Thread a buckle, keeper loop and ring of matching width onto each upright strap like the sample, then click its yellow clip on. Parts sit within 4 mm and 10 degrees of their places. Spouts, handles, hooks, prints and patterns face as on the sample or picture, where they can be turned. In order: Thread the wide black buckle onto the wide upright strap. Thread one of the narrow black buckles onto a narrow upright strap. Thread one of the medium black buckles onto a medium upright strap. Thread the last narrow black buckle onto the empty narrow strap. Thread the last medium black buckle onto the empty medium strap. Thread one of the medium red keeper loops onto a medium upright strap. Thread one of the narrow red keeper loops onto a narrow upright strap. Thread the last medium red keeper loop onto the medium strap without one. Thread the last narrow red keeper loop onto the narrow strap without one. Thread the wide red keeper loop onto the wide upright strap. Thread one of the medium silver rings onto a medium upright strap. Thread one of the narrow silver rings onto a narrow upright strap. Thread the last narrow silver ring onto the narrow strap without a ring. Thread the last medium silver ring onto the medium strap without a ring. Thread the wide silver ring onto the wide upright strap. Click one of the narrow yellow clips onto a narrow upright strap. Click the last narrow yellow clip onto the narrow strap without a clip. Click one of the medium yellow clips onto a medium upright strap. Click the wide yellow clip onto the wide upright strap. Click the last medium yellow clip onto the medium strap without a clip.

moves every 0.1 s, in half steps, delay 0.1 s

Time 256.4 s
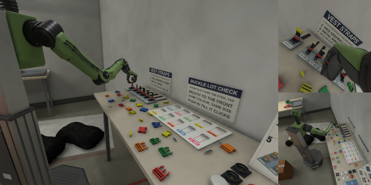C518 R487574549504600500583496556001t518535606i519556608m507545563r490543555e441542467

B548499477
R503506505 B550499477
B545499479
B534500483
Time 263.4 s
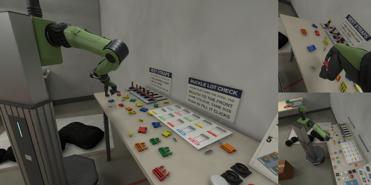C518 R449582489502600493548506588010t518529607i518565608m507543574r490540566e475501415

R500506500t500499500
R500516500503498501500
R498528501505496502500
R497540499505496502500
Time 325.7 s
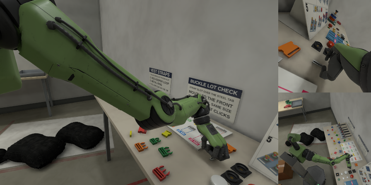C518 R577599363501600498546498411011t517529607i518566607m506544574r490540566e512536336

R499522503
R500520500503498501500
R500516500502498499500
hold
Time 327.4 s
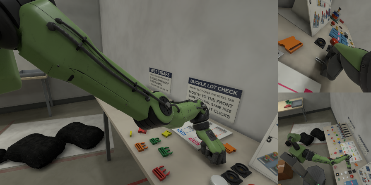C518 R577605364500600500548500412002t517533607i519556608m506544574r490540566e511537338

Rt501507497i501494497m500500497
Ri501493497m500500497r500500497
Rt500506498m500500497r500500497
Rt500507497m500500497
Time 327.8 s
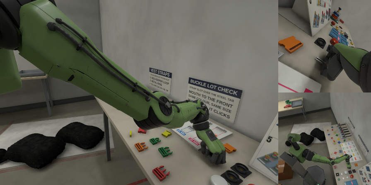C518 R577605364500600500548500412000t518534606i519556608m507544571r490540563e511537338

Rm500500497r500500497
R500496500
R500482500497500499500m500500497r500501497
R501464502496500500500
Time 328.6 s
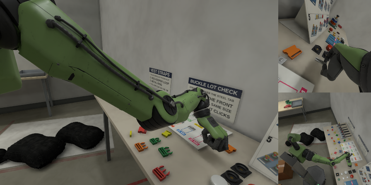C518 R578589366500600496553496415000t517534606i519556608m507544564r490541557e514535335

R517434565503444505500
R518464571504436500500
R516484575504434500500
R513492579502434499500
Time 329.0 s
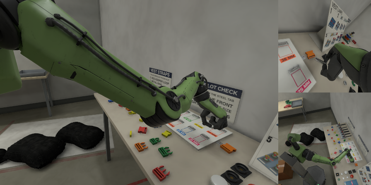C518 R581577380499600497584499446001t517534606i519556608m507545563r490542556e516533335

R512494577501438497500
R512494568500446496500
R508494552500460496500
R504494534500474496500
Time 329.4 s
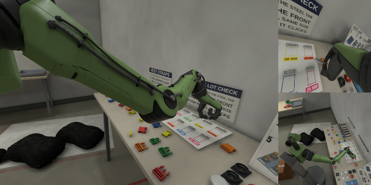C518 R584575396502600497599498487001t517534606i519556608m507545563r490542556e515532339

R501498515501488497500
hold
R500500500
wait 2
B506500507
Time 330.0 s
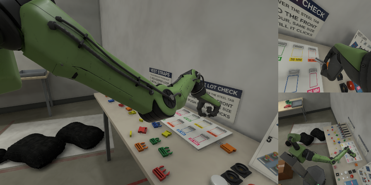C518 R584575399504600497600496495001t517534606i519556608m507545563r490542556e514532340

B517500519
R501502506t501506497i501492495m500500499r500501500 B530501533
R499504512 B541502546
B550503556
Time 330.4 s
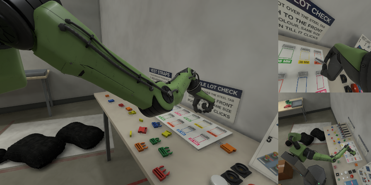C518 R582574413504600498600496500001t517534606i519556608m507545563r490542556e514532352

R497500504 B557503562
B561504566
R498498501 B562504568
B562504567
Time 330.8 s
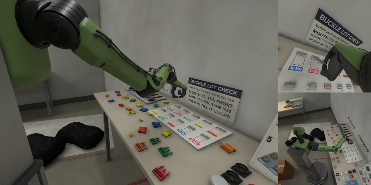C518 R563575469504600499598496519001t517534606i518556608m507545562r490543556e508532396

B560504564
B554504559
B546503549
B537502537
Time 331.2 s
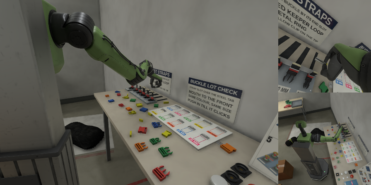C518 R532575524504600499592497538001t517534606i518556608m507545562r490543556e493532441

R504496494 B526501525
B513501514
R504498494
hold
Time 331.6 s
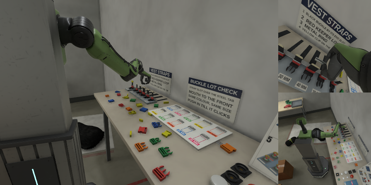C518 R516575546505600499589496546001t517534606i518556608m507545562r490543556e484532460

hold
hold
hold
R499510498502500499500 B500500500
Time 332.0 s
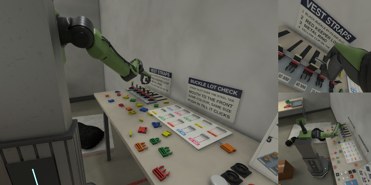C518 R516574545505600500589496546001t517534606i518556608m507545562r490543556e485532459

R498518492
R498522492503500501500
R498520496503502501500
R499514498
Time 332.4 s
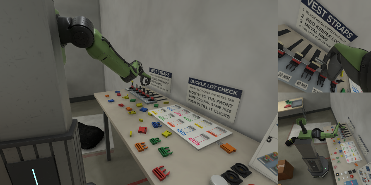C518 R516578544505600501589495546001t517534606i518556608m507545562r490543556e485534458

R499506498502500499500
hold
R500498500500500500500
hold
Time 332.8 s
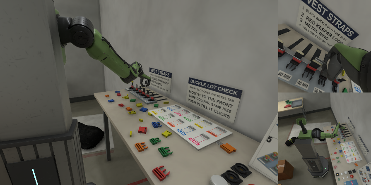C518 R516580544505600502589495545001t517534606i518556608m507545562r490543556e485535457

hold
hold
hold
R493502504499500503500
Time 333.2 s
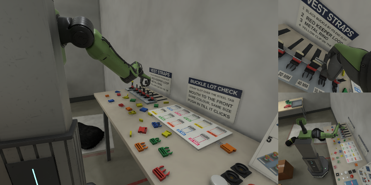C518 R516580544504600502589495545001t517534606i518556608m507545562r490543556e485535457

R488506506497500504500
R489504505497500504500
hold
hold
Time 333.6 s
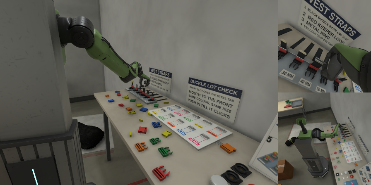C518 R514580545502600501589498545001t517534606i518556608m507545562r490543556e483534459

hold
hold
hold
R504500500502500499500
R507500501505500497500
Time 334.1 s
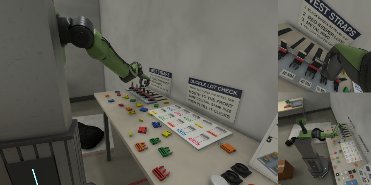C518 R514580545502600501589498545001t517534606i519556608m507545562r490543556e483534459

R506498499
R502498499
hold
hold
hold
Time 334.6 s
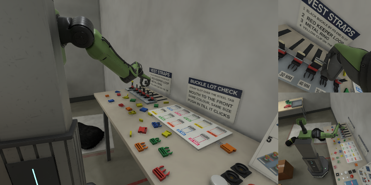C518 R515580545503600503589496545001t517534606i519556608m507545562r490543556e484535458

R498504501
R498510501500498500500
R498514501
R500516500499500503500
R500522500
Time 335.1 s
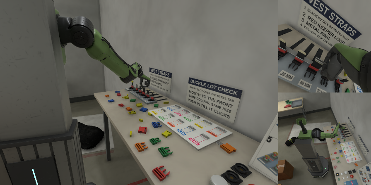C518 R515582545503600503589496546001t517534606i519556608m507545562r490543556e484535458

R500530500501500502500
R500536500500500504500
R500538500500500504500t501506498i502492494
R500532500
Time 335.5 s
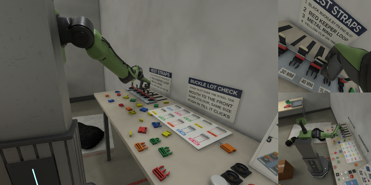C518 R515589545500600502589499546001t517534606i519556608m507545562r490543556e482535459

R500522500501500502500
R500510500
hold
hold
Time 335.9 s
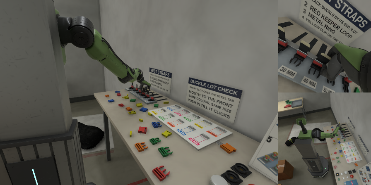C518 R515594545499600503589500546001t518534607i519555607m507545562r490543556e480536459

Rt500503498i501496498
R499498498t499500500i500499500
Rt500498500i500502500
R500496500t500497500i499503500
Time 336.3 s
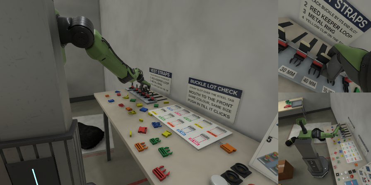C518 R515594545499600503589500546001t518534607i519555607m507545562r490543556e481536459

R498488501t500496500i499504500
R498476501499500498500t500495500i499508500m500499503r500499502
R500462500498500496500t500497500m500499507r500498506
R500452500498500496500m500498507r500497507
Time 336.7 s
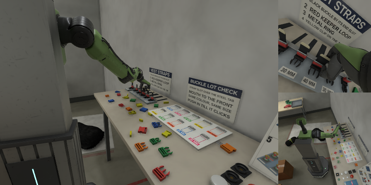C518 R515591545499600503589499546008t518529607i518560607m507545563r490543556e481536459

R500458500498502496500t500501500m500499507r500498506
R499468498m500500505r500499505
Rm500501504r500500503
R500496500
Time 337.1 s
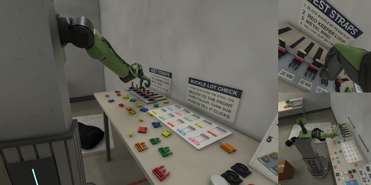C518 R515582545502600502589498545010t518528607i518565607m507543572r490540564e483534459

hold
hold
Ri499501501
Rt500497504i499505507m499500505
Rt500487513i500517516m499501521
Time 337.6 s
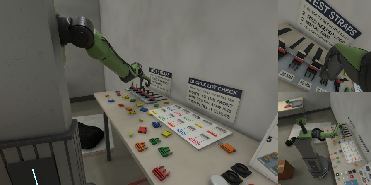C518 R515582545502600501589498545011t518529607i518565608m507544574r490540566e483534459

Rt501475517i502530516m498522542
Rt501467512i504533509m500555545
Rt499473505i505520503m501554530
Rt498484500i505507500m502542510
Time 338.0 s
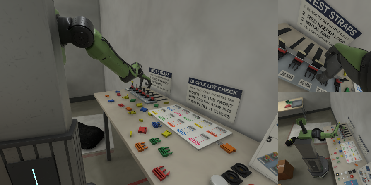C518 R515582545502600501589498545073t518500624i520600625m505577623r490540566e483534459

Rt497493499i503503499m501519500
Rt498497499
hold
R500496500t499504501i501500500m500496500
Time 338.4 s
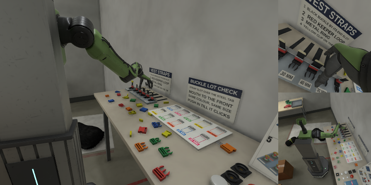C518 R515582545502600501589498545096t516489623i523601626m506606625r490540566e483534459

R501482497499502498500t499512501i501491500m500488500
R502466490499508498500t500511501
R509452469497522499500t500512500m500488500
R516448447496540500500t500510500i500494499m500488500
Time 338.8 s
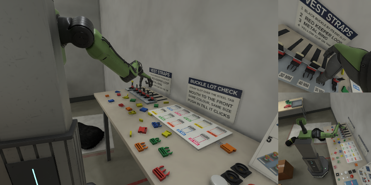C518 R516577543503600501591497540079t515499625i524592626m506595625r490540566e484534458

R522464428496554500500t500512500i500491499m500488500
R524486416496564500500t500512500i500490500m500488500
R523494417495562496500t500511500i500489500m500488500
R518494426496554493500t500510500i500488500m500488500
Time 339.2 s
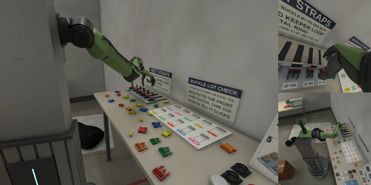C518 R520570528503600497600497500054t515513625i524582626m506581626r490540566e489532455

R513494442498542492500t500509500i500488500m500488500
R507496461499528494500t500509500m500495500
R503498480498514496500t500503500i500494500m500495500
Rt500504500i500496500
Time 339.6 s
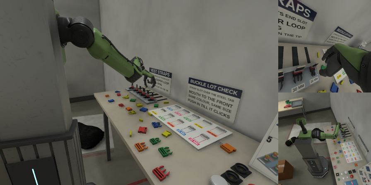C518 R523569517507600495596492473030t515524625i524569626m506569626r490540566e492533452

Rt500502499m500497499
Rt500507499i499496499m500496499r500500499
R500498500500500500500t500502500i500499500m501500500r500500501 B500500501
Rm500501500 B502500510
Rr500500501 B507500526
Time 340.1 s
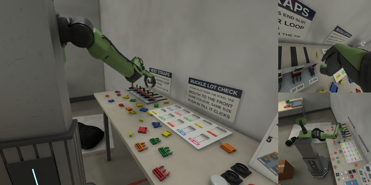C518 R523569517507600495596492472021t515529624i524565625m506565625r490540565e492532452

R496502502i500501500 B511500544
R494502505 B513501556
R495500503 B514501561
B514501559
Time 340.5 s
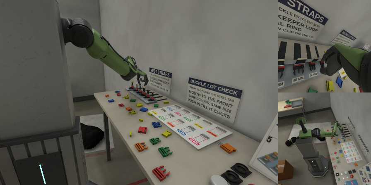C518 R504569534507600496598493484024t515528624i524566626m506566625r490540566e481532466

B513501551
B510500538
B505500520
R504500498
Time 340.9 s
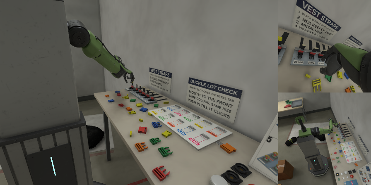C518 R476569553508600497600492500024t515528625i524566626m506566625r490540566e465532482

R505498497
hold
hold
hold
